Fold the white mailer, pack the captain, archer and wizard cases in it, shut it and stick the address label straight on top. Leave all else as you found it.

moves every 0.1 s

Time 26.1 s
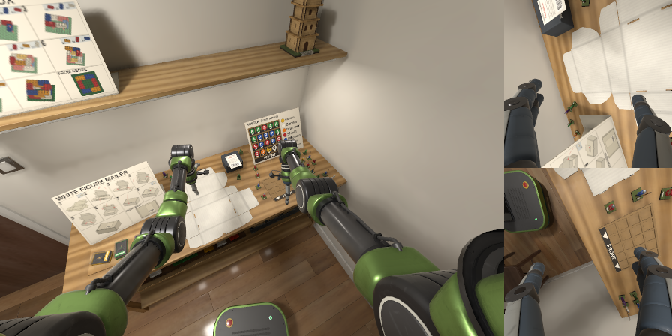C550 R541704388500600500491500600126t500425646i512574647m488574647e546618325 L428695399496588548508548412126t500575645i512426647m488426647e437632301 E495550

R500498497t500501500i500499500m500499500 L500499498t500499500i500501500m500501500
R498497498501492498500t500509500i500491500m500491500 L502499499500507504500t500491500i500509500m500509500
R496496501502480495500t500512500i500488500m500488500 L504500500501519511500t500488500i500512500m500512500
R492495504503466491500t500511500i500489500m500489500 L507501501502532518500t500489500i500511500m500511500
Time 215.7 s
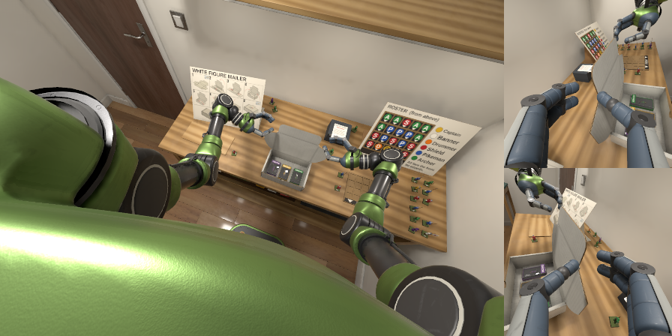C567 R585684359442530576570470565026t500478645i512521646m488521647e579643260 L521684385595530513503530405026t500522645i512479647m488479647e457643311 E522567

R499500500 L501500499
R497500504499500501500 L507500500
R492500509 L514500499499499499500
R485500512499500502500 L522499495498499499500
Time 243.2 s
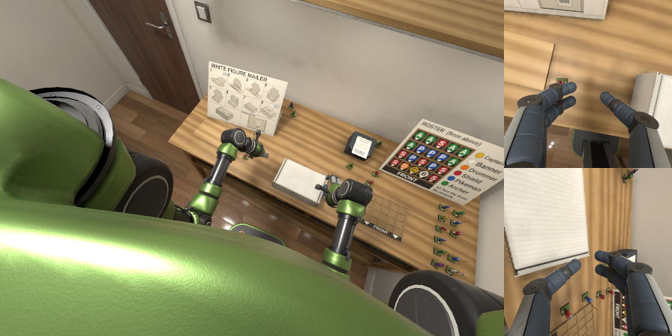C567 R583699318514573566533433567020t500481646i512518647m488518646e548651213 L505706360513594532593500463034t500526646i512475647m488475647e451653268 E522567

R524507519499507498500
R538511529499510497500
R545512534499511497500
R549511535498510497500
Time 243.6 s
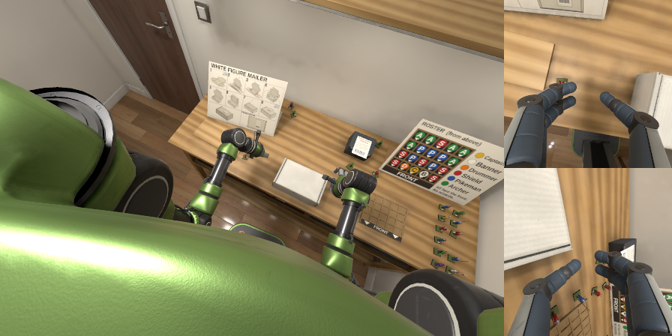C567 R597703329524574563539433563020t500481646i512518647m488518646e553653225 L505706360513594532593500463034t500526646i512475647m488475647e451653268 E522567

R550510535498509496500
R551508534498508496500
R552508534498506496500
R552507535497503497500
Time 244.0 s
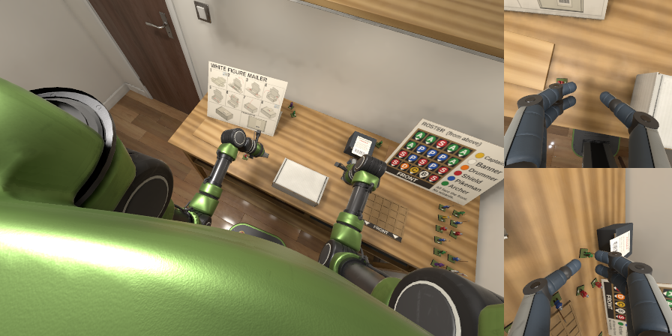C567 R616707342533574559541433562020t500481646i512518647m488518647e562651242 L505706360513594532593500463034t500526646i512475647m488475647e451653267 E522567

R551507534496499498500
R543506529496496498500
R532505521496494499500
R517503511
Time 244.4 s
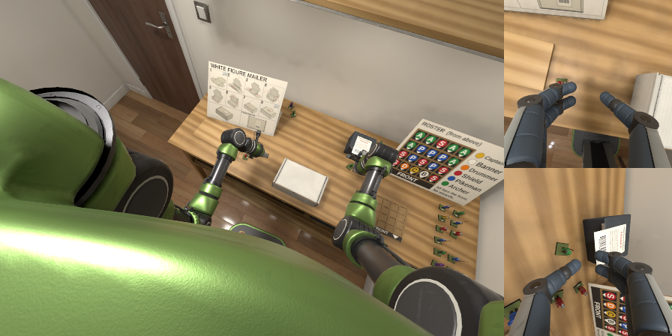C567 R630710352531576557537435567020t500481646i512518647m488518647e573645258 L505706359513594532593500463034t500526646i512475647m488475647e450653267 E522567

R506500504499497500500
hold
hold
R500499499
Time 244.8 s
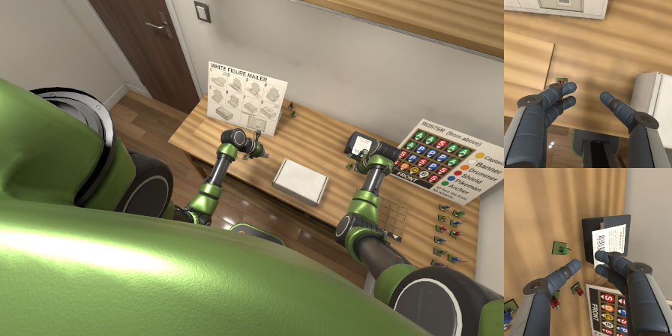C567 R631710352530577557536436568020t500481646i512518647m488518647e575644260 L505706360513594532593500463034t500526646i512475647m488475647e451653267 E522567

R501501501
R504508507500501500500
R507515515500502500500
R509516520
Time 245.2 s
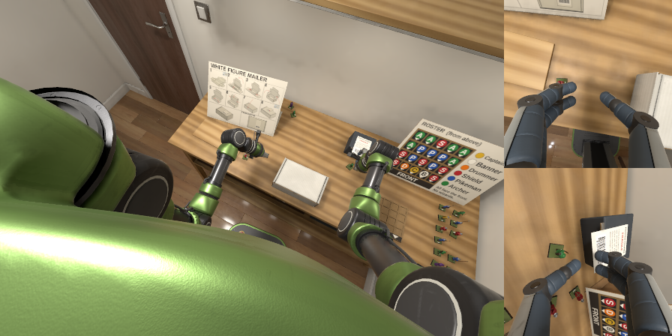C567 R633713356531577556537436567020t500481646i512518647m488518647e577642263 L505706360513594532593500463034t500526646i512475647m488475647e451653267 E522567

R510512521
R510506519
R509501517t500505500i500496500m500496500
R506497512i500495500
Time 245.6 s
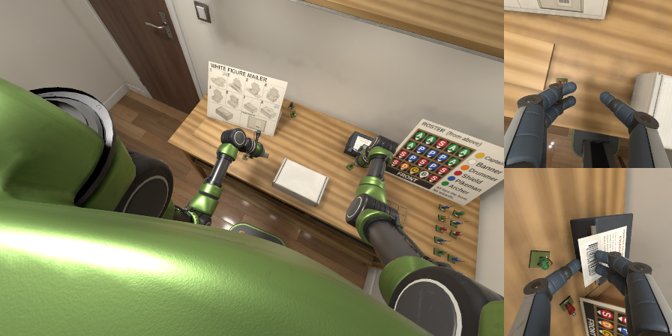C567 R637716363531577556537436567017t500483646i512517647m488516647e582636272 L505706359513594532593500463034t500526646i512475647m488475647e451653267 E522567

R503496506t500506500m500495500
R500496500t500506500i500495500m500495500
R498496497t500505500i500495500m500495500
R497497496t500506500i500495500m500495500
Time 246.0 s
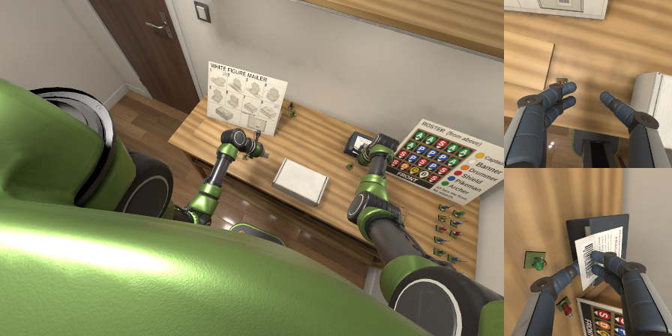C567 R637715364531577556537436567005t500489646i512512647m488512647e583635274 L505706359513594532593500463034t500526646i512475647m488475647e451653267 E522567

R498498496t500506500i500495500m500499500
R498499497t500506497i500495498m500495498
Rt500515491i500486493m500486493
Rt500523484i500478488m500477488
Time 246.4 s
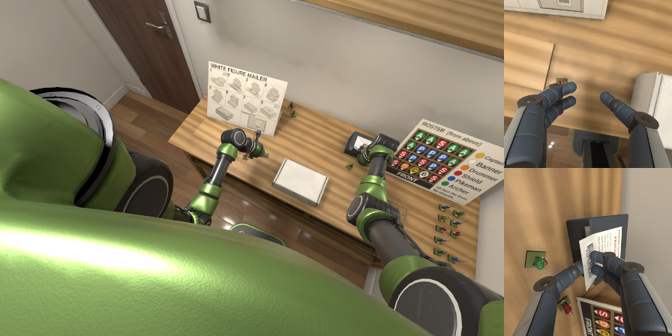C567 R637714363531576557537435567000t500495644i512511647m488511646e582636273 L505706359513594532593500463034t500526646i512475647m488475647e451653267 E522567

Rt500524484i500476487m500475487
Rt500522486i500476487
R498499496
R499489498t500520488
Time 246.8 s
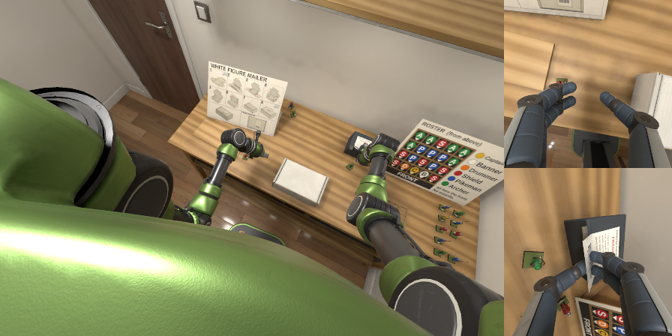C567 R638714364531576557537435567000t500497642i512510646m488509646e582636273 L505706359513594532593500463034t500526646i512475647m488475647e450653267 E522567

R500477500
R499463499i500477488
R498454497t500518489
R493449488
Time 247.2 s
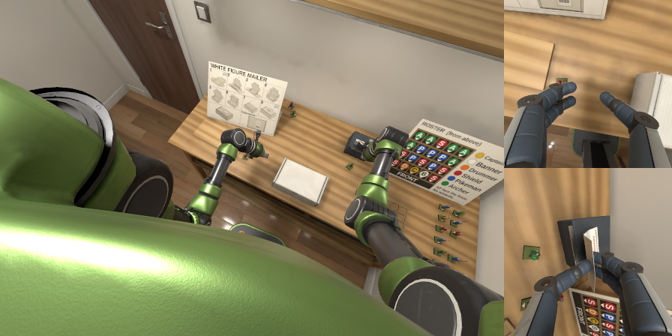C567 R637700363531577556537436567000t500498642i512508646m488509646e581637271 L505706359513594532593500463034t500526646i512475647m488475647e451653267 E522567

R488448479501500499500
R486461475505500497500
R487476476510500495500
R487486475513500493500
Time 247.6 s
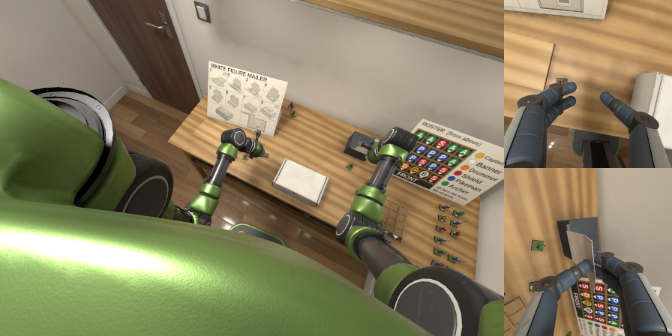C567 R633688355534571562534430562000t500498642i512508646m488509646e575644261 L505706359513594532593500463034t500526646i512475647m488475647e451653267 E522567

R486488474515500492500t500517490m500477487
R487490476515500491500
R489492481514500492500
R494495489510500495500
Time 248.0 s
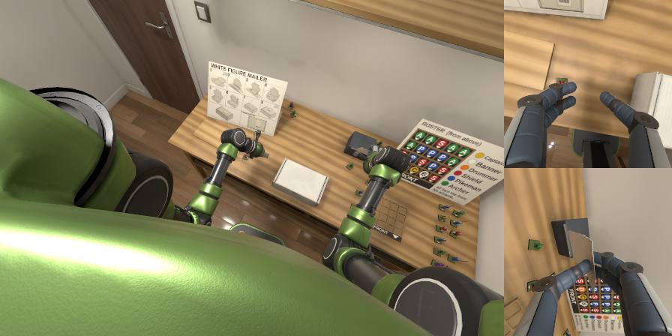C567 R629684348540556573527417549000t500498642i512508646m488509646e565650246 L505706360513594532593500463034t500526646i512475647m488475647e451653267 E522567

R497497495
hold
hold
Rt500516491i500477487m500476487
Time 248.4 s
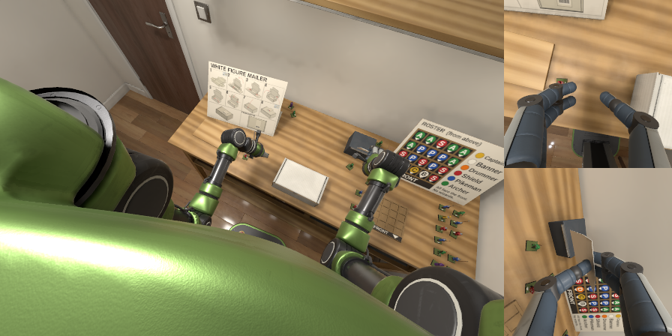C567 R628684348541553574526415547000t500498642i512508646m488509646e563651242 L505706360513594532593500463034t500526646i512475647m488475647e451653267 E522567

hold
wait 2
R499499499
hold
hold
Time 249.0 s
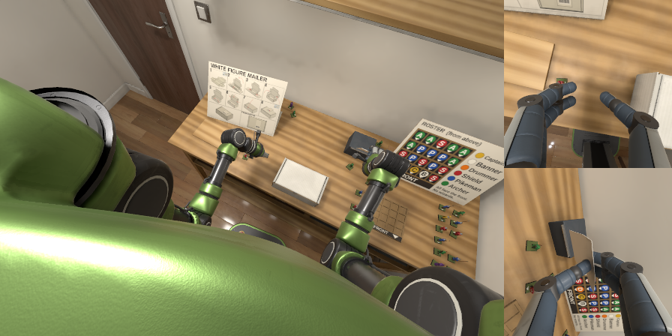C567 R628683348541553574526415547000t500497642i512508646m488508646e563651242 L505706360513594532593500463034t500526646i512475647m488475647e451653267 E522567

E491500
E468499
E435498
E407497
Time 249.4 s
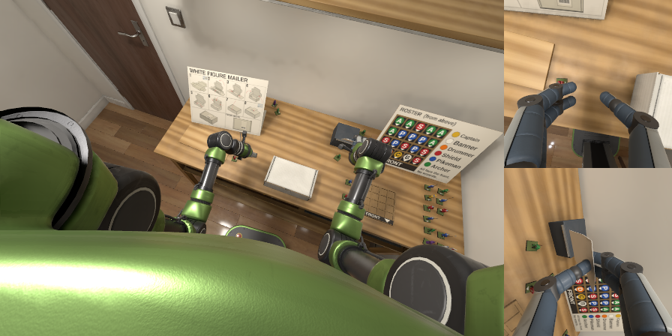C567 R608684367528553580518415550000t500497642i512508646m488508646e562651253 L485706359507594534598500479034t500526646i512475647m488475647e447653259 E512567

Rt500516492m500476486 E394496
E401497
E427498
hold
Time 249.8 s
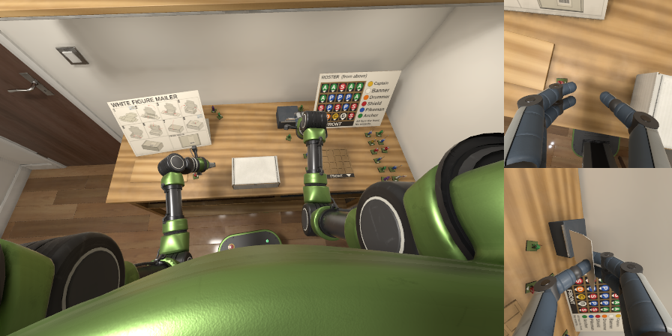C566 R550684400495553584497415553000t500497642i512508646m488508646e551651276 L439706344494594534598500519034t500526646i512475647m488475647e442653237 E490566

hold
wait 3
Rt500515492i500477486m500476485
hold
R494501493501501499500 L504498501498499498500
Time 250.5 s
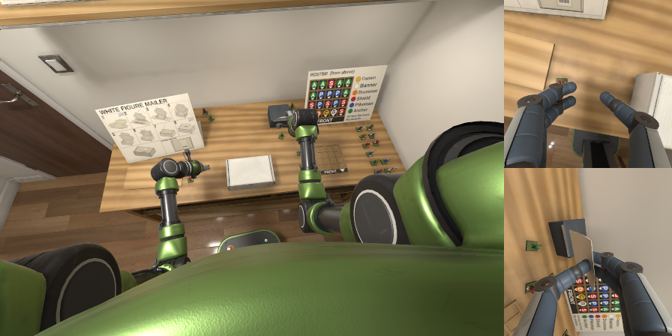C566 R544684401492553584495415553000t500497642i512508645m488508646e549651278 L435706342493594534598500522034t500526646i512475647m488475647e442653235 E488566

R484504481 L512496506493498494500
R473507468501500498500 L521493511489498491500
R465508457501500497500 L528489515486498490500
R462509450502501496500 L532487516485499490500
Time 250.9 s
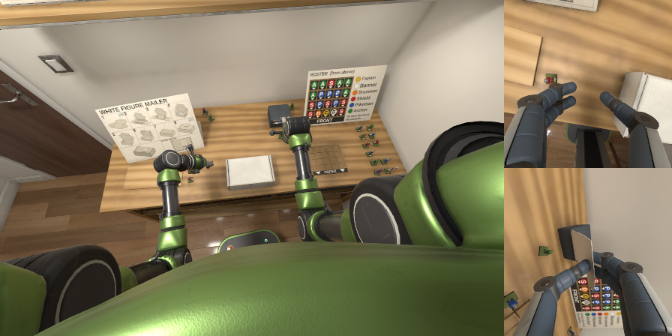C566 R535686392494553585493415552000t500497642i512508645m488508646e549652269 L442705345500597522597494525034t500526646i512475647m488475647e441653243 E488566

R463509446504501496500 L533486516485499491500
R465508444505501497500 L534486515486500493500
R467506443506501498500t500515493i500476485m500475485 L536487514488501496500
R468506443508500499500 L537489514491503498500
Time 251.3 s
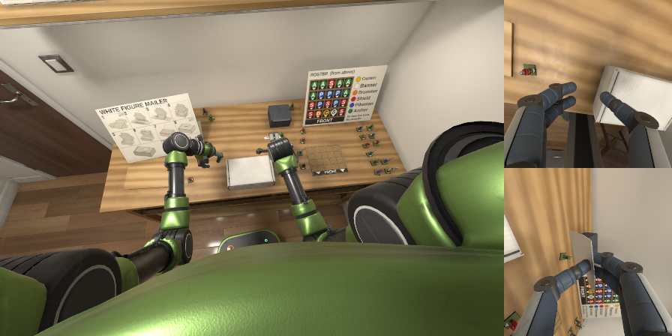C566 R522689372498548588490413548000t500497642i512508645m488508646e553652252 L454700350509600505596490527034t500526646i512475647m488475647e440651257 E488566

R469507442510499500500 L537493514494504501500
R468509443512498502500 L537498514498506503500
R467511444513497505500 L537503514502508505500
R469514451512496507500 L532507512505509506500
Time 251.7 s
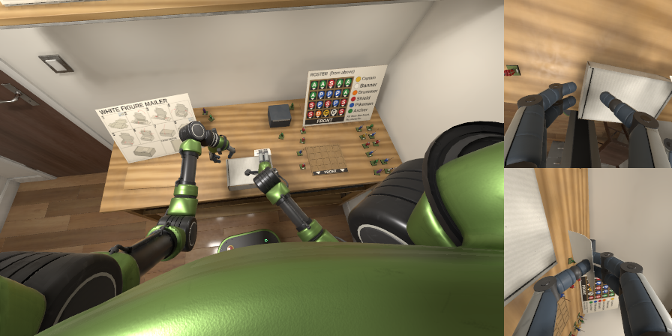C566 R510692352496536593491407535000t500497642i512507645m488508646e567649241 L467699356506600500598495520034t500526646i512475647m488475647e443648266 E488566

R474514461510495508500 L525508510507509506500
R482511475506496506500 L516507506507507505500
R490506487 L508503503
R496502495501499501500
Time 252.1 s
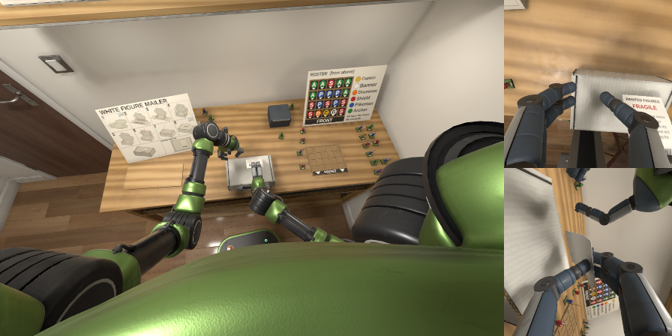C566 R502696342490526596497404526000t500497642i512507645m488508646e574647241 L474702359499600507599500511034t500526646i512475647m488475647e445648268 E488566

R499500498t500514493 L500500499
hold
hold
hold
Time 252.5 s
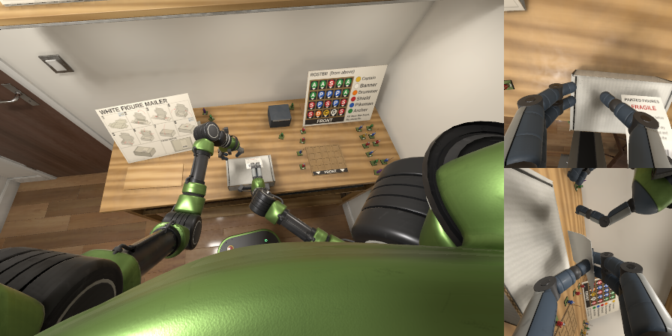C566 R503696342490526596497403526000t500497642i512507645m488508646e575647241 L474702359499600507599500511034t500526646i512475647m488475647e446648267 E488566

hold
R500500500
hold
hold
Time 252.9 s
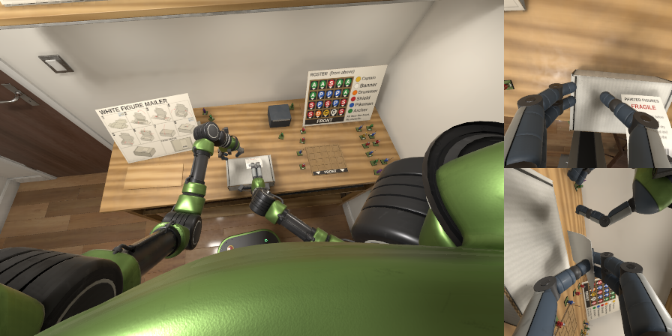C566 R503696342490526596497403526000t500497642i512507645m488508646e575647241 L474702359499600507599500511034t500526646i512475647m488475647e446648267 E488566

hold
R499505501t500513494i500476485m500475484
R499512504500499500500
R499516506
R499517505 L502500500
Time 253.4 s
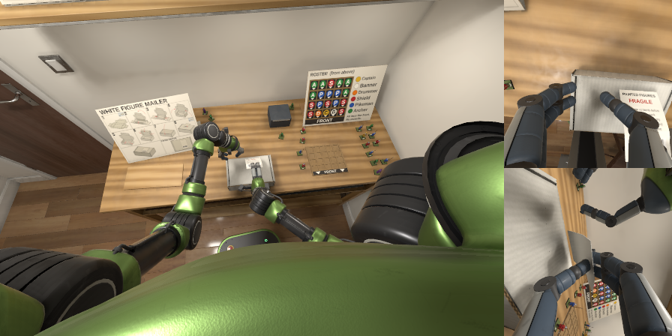C566 R502699343489526596497403526000t500497643i512507645m488508646e573648242 L474702359499600507599500511034t500526646i512475647m488475647e446648268 E488566

R499516499497500500500 L513502501497500500500
R500516493494500499500 L526504502494500500500
R502515489491500499500 L540505503492500499500
R502515488490500499500 L548508503492500499500
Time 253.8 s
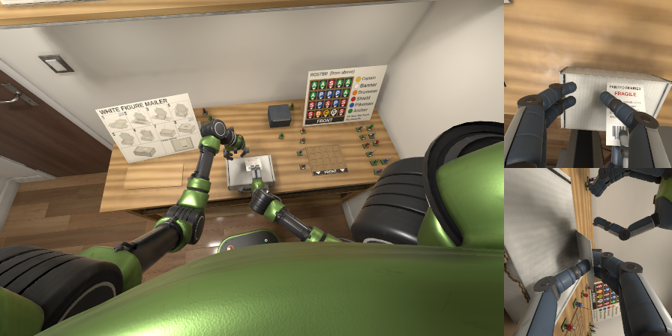C566 R502706342489532594496405531000t500497643i512507645m488507646e572648242 L482703360500600501599500511034t500526646i512475647m488475647e449646273 E488566

R502513490489500499500 L551512501492500499500
R501512492489500499500 L547516498492500499500
R500509495489500499500 L533519494492499498500
R499507497490500499500 L518520491493499498500
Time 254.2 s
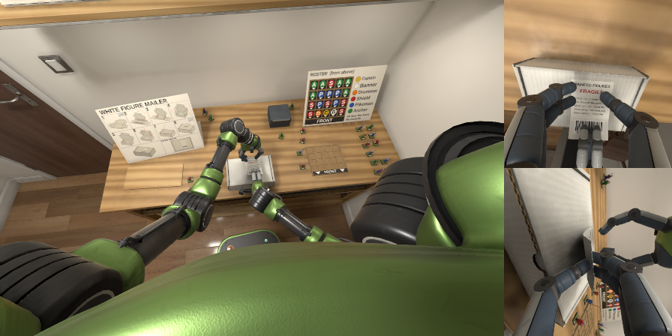C566 R503711339490544589495410544000t500497643i512507645m488507646e570649242 L499709359500600490599501511034t500526646i512475647m488475647e455641281 E488566

R499504499493500499500 L506518492
L501514495
hold
hold
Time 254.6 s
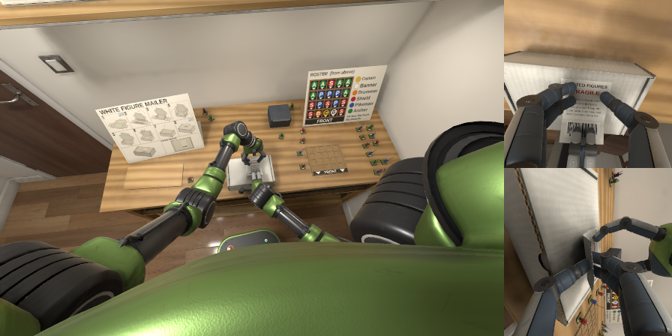C566 R503712339490550586494413549000t500496643i512507645m488507645e569649243 L501714358501599487599500512034t500526646i512475646m488475647e457640283 E488566

Ri500475484m500474483 L500504499
hold
Lt500500499
Rt500510496i500481489m500480488
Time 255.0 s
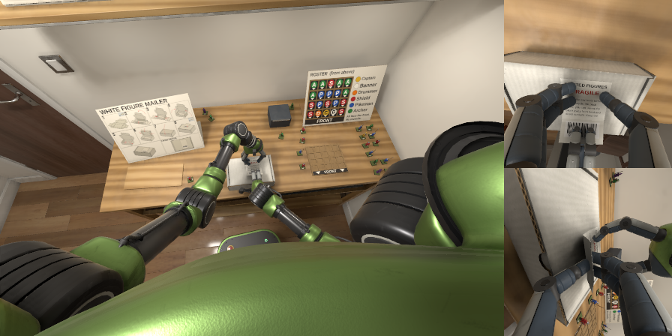C566 R503712339490550586494413549000t500496643i512507645m488507645e569649243 L501714358501599487599500512034t500526646i512475646m488475647e456640283 E488566

Rt500504499i500493497m500493497
Rt500499500i500501500m500501500 Li500500502
Rt500498500i500502500m500502500 Lt500500501
Rt500496500i500503500m500503500
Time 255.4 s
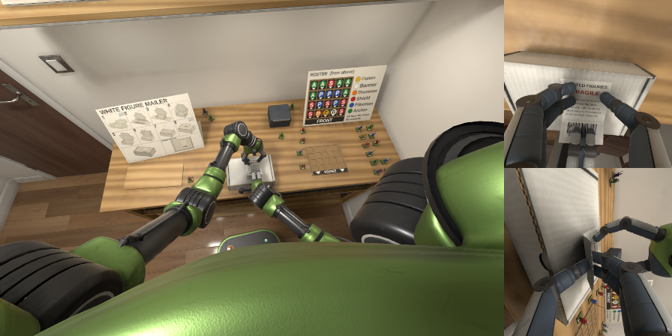C566 R503712339490550586494413549000t500495643i512509646m488509646e569649243 L501714358501599487599501512034t500526645i512475646m488475647e457640283 E488566

Rt500495500i500504499m500504499
Rt500485501i500511500m500510500
Rt500482502i500510501m500510501
Rt500481502m500508501
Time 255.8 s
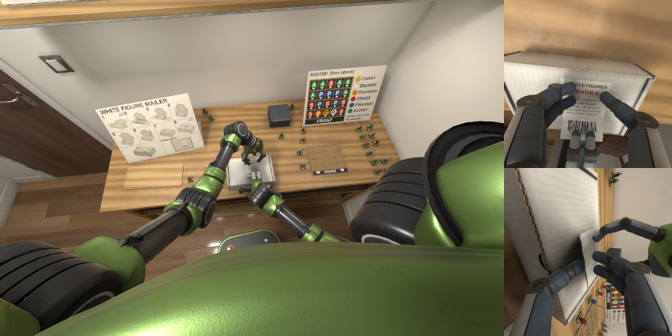C566 R503711340490550586494413549014t500486643i512517646m488517646e569649243 L501714358501599487599501512034t500526646i512475646m488475647e457640283 E488566

Rt500484503
Rt500485502i500502500 Li500501502
R500502498t500486502
R500501498t500487502
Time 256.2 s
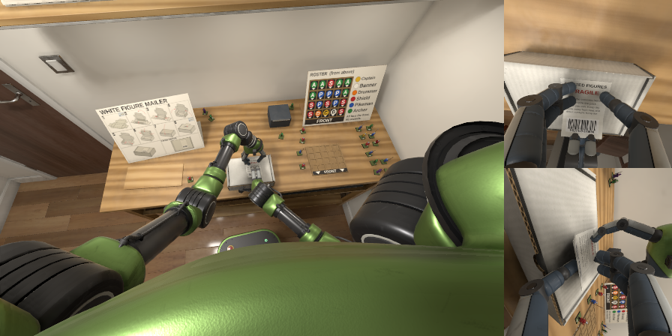C566 R502711340490550586494414550025t500478644i512521646m488521646e568649243 L501714358501599487599501512034t500526646i512475647m488475647e456640284 E488566

R500500498
R500499497t500490502
R501498493t500492502
R502497486t500494502
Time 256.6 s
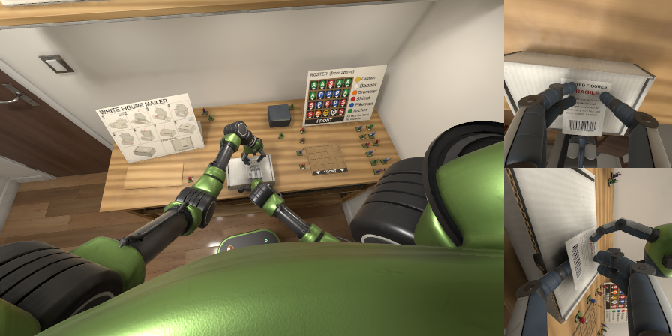C566 R503710339490550586494413550032t500472646i512521646m488521646e569649243 L501714358501599487599501512034t500526646i512475647m488475647e457640283 E488566

R503497474t500497501 Li500500501
R505498464t500499500 L499504498
R505505465t500501500
R504513472t500503499 Li500497501
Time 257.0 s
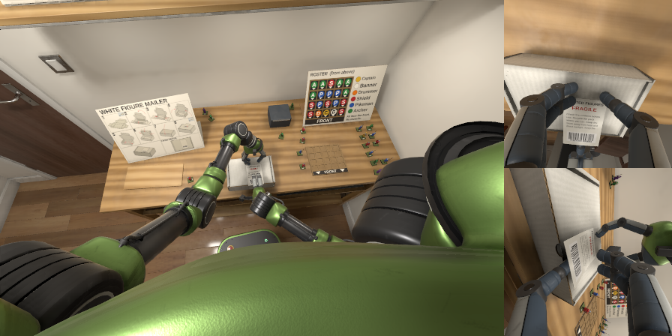C566 R504709329490550586494413550033t500471647i512521646m488521646e577647242 L501714358501599487599500512032t500526646i512477647m488475647e456640283 E488566

R502522476t500504499 Li500496501
R502527476t500504499
R502531480t500504499 Li500495501
R502532488 L499503497i500494502
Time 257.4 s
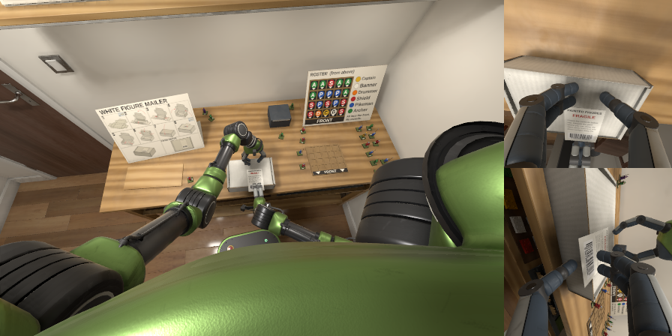C566 R505719321490550586494413549028t500476646i512521646m488521646e581646244 L501714358501599487599500512032t500526646i512478646m488475647e456640283 E488566

R499525502t500502500 L500503491i500493502
R498518510 L500503484i500493502
R499514511i500493499m500492499 L501504479
Ri500487499m500487499 L501504478
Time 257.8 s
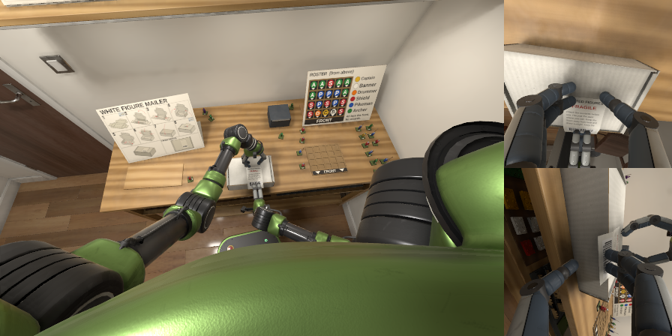C566 R504724323490547587495412547039t500477646i512533648m488533648e579647247 L501714355501599487599500512034t500526646i512474647m488475647e455642280 E488566

Ri500483498m500483498 L501504478
R500508505i500481498m500480497 L501504478
Ri500479497m500477497 L501504478
Ri500477496m500475496 L502505477i500498501
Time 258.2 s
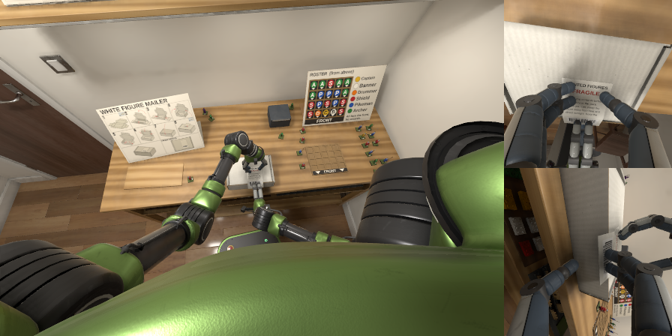C566 R504724323490546588495411546038t500477646i512532648m488533648e579647247 L502714347501599488599500512034t500526646i512473647m488475647e454646273 E488566

Ri500475495m500474495 L501505478
Ri500474495m500473494 L501505478i500499501
Ri500473494m500471493 L501505478
R501510502t500494500i500479494m500477493 L500502479
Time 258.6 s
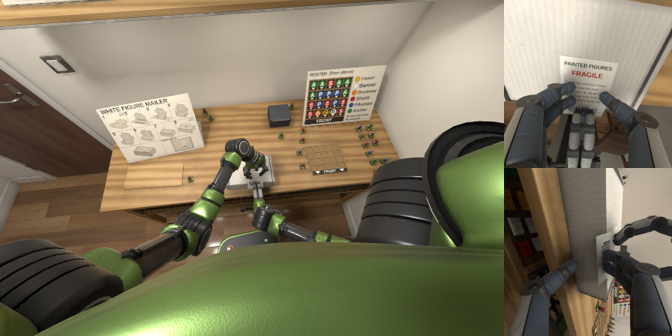C566 R504723323490546588496411546035t500477646i512529648m488530648e579647247 L503714340501599488599500512034t500526646i512473647m488475647e452648266 E488566

R506507492t500485500i500488496m500486495 L494491484498500500500i500499501
R512501481t500484500i500492496m500490495 L486478491499500500500t500501500i500499501
R522489473i500494496m500492495 L471468497504500500500i500500501
R526471474i500512501m500511501 L457467497509500501500t500504499i500498499m500496500
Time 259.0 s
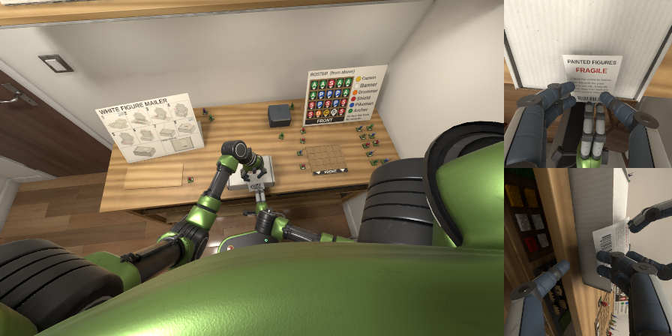C566 R508722316490549587494413549040t500463646i512521644m488520644e585645245 L499708334502599488599500512035t500526646i512473648m488475647e450650258 E488566

R532463477i500516502m500517503 L446474495514500502500t500512500i500490499m500488500
R534459483i500515502m500516503 L440481494517500503500t500512500i500489499m500487500
R535458488 L437487495519500503500
R534459491 L436489497519500503500
